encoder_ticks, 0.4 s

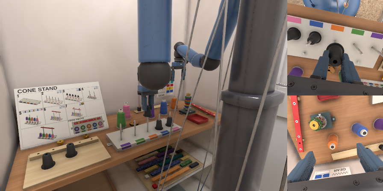R joints 12 14 99 0 -113 -12, 502 -307 257, 0 0 -100, 0 100 0, 94. L joints -30 -14 113 0 -98 30, 311 83 160, 0 0 -100, -1 100 0, 29. Torso joints 831. Base. Camera -324 498 424, 82 -51 -25, -52 -85 0
2187,2209,3169,2048,766,1909,94,1708,1887,3328,2049,928,2392,29,831,0,0,2048

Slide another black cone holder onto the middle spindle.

2187,2209,3169,2048,766,1909,94,1708,1889,3253,2049,1001,2392,1,831,0,0,2048
